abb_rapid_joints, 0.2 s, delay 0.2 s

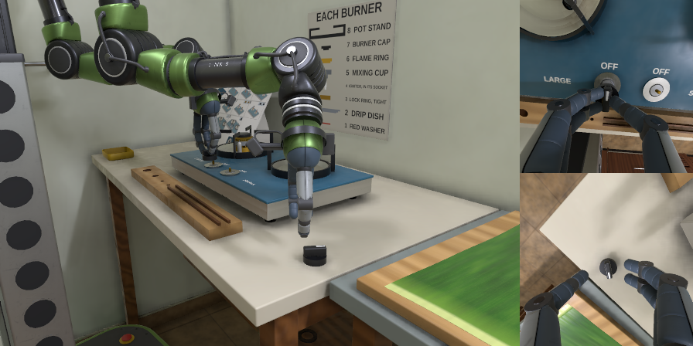R joints 68 -1 93 -37 -77 -109, 170 -617 897, 0 0 -100, 71 70 0, 50, tips 0 -34 145, 12 33 147, -12 33 147. L joints -55 5 91 29 -68 131, 304 -190 928, 0 0 -100, -17 -98 0, 7, tips 0 12 145, 12 -11 146, -12 -12 146. Torso joints 782. Base. Camera -264 -991 1131, 65 71 -27, 73 -69 -3
T_ROB_R: MoveAbsJ [68.1,-1.2,92.9,-37.5,-77.1,-109.0], vmax, fine, tool0;
T_ROB_R: g_MoveTo 50.2;
T_ROB_R: Set_thumb [0.0,-34.2,145.3];
T_ROB_R: Set_index [11.5,33.1,146.5];
T_ROB_R: Set_middle [-11.5,33.0,146.6];
T_ROB_L: MoveAbsJ [-55.4,4.9,91.0,29.0,-68.0,131.0], vmax, fine, tool0;
T_ROB_L: g_MoveTo 6.7;
T_ROB_L: Set_thumb [0.0,12.2,145.2];
T_ROB_L: Set_index [11.5,-11.3,146.5];
T_ROB_L: Set_middle [-11.5,-11.9,146.0];
Set_torso [782.4];
Set_base [0.0,0.0,0.0];

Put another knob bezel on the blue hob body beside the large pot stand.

T_ROB_R: g_MoveTo 50.7;
T_ROB_R: Set_thumb [0.0,-34.5,145.3];
T_ROB_R: Set_index [11.5,33.4,146.5];
T_ROB_L: MoveAbsJ [-54.8,5.9,89.2,29.2,-67.4,130.5], vmax, fine, tool0;
T_ROB_L: g_MoveTo 0.0;
T_ROB_L: Set_thumb [0.0,-1.3,139.1];
T_ROB_L: Set_index [11.5,1.3,141.5];
T_ROB_L: Set_middle [-11.5,-1.2,141.6];
Set_base [0.0,0.1,0.0];
